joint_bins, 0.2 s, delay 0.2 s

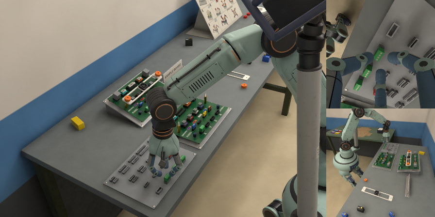R joints -59 20 97 -11 58 47, 250 420 49, 0 1 -100, 95 31 0, 26, tips 0 -21 146, 18 11 146, -18 11 147. Torso joints 154. Base. Camera -335 869 820, 64 -50 -59, -64 -76 -6

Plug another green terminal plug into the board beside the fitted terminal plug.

129 129 130 129 124 127 46 128 128 128 128 128 128 128 128 128 128 128 128 128
